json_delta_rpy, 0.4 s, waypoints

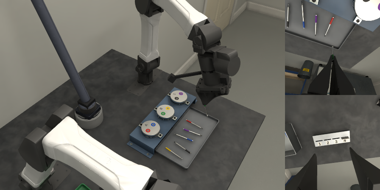R 399 -294 118, -4 2 -100, 0 100 2, 75. L 358 203 111, 33 5 -94, -13 99 0, 4. Camera 529 -473 780, -38 61 -69, 85 53 0

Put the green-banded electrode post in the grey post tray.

{"left": {"position": {"x": 0.6, "y": 12.6, "z": -36.7}, "rotation": {"roll": 2.1, "pitch": -8.0, "yaw": -11.2}, "grip": 0.02}}
